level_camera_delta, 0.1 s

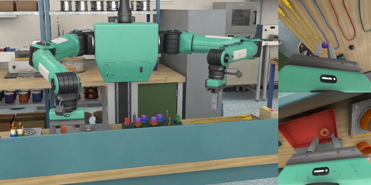R -234 442 1136, 0 100 0, -99 0 -15, 44. L 326 412 1508, 0 100 -1, -52 -1 -86, 21. Base. Camera 500, 0 23 97, 100 0 0

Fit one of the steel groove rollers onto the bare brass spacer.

R491482538500499500510 L500500500500500500479 B500500500
